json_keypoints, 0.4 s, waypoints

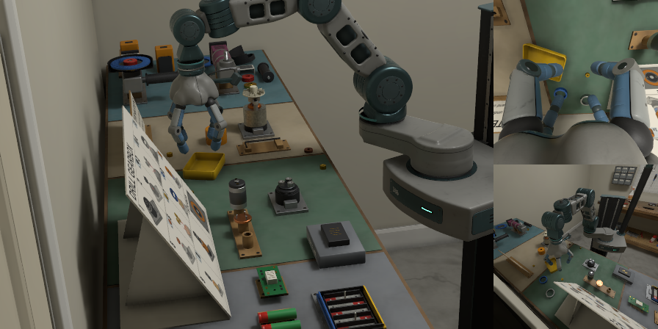R 531 -283 121, -1 1 -100, 92 39 0, 72, tips 0 -44 158, 49 0 158, 0 48 158, -48 0 158. Base. Camera 1201 1320 838, -40 -82 -41, -88 46 -6
{"arm": {"points": [531.6, -284.0, 240.9, 488.2, -300.9, 121.1, 573.1, -264.5, 120.8], "thumb": [0.0, -43.6, 157.5], "index": [48.6, 0.0, 157.8], "middle": [0.0, 47.7, 157.7], "ring": [-47.9, 0.0, 157.8]}, "base": [0.0, 0.0, 0.000]}

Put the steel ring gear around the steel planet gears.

{"arm": {"points": [629.0, -289.3, 220.9, 592.7, -304.7, 101.0, 665.1, -273.6, 100.9], "thumb": [0.0, -39.5, 157.0], "index": [40.3, 0.0, 156.8], "middle": [0.0, 39.6, 156.7], "ring": [-39.5, 0.0, 156.8]}}
